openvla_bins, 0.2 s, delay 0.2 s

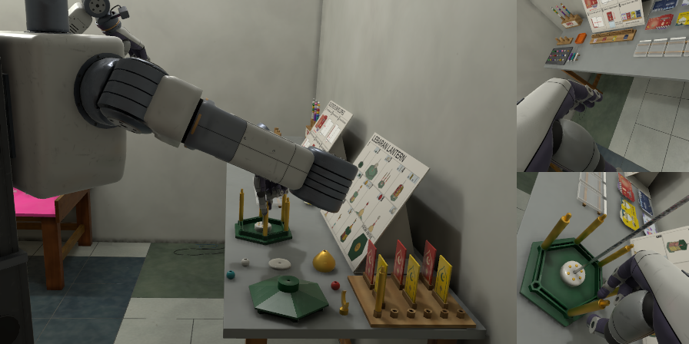R 22 93 1292, 3 97 25, 33 -24 91, 11, tips 15 28 124, 15 66 125, 7 43 73, -10 41 66, -21 40 59. L -377 -296 1472, -4 96 27, -63 18 -75, 96, tips 15 12 123, 21 -106 124, 4 -106 125, -13 -107 122, -28 -104 102. Base. Camera 528, 4 -96 -27

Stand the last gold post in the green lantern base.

130 112 122 128 128 128 31 128 128 128 128 128 128 128 128 128 128 128 128 128 128 128 128 128 128 128 128 128 255 128 128 128 128 128 128 128 128 128 128 128 128 128 128 128 128 128 128
